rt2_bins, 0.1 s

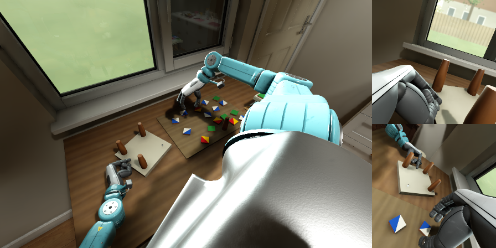R 382 -539 931, 0 -1 -100, 72 69 0, 42, tips 15 18 124, 21 75 125, 4 76 125. L 484 -205 811, 17 -87 -46, -98 -11 -16, 0, tips 21 -44 80, 17 -50 125, 6 -43 74. Base. Head -57 47. Camera 103 -67 1383, 37 -58 -73, -84 -54 0

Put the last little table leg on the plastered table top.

0 111 116 127 129 129 146 142 128 128 128 128 128 128 128 128 128 128 128 128 128 128 128 255 128 128 128 128 128 128 128 128 128 128 128 128 128 128
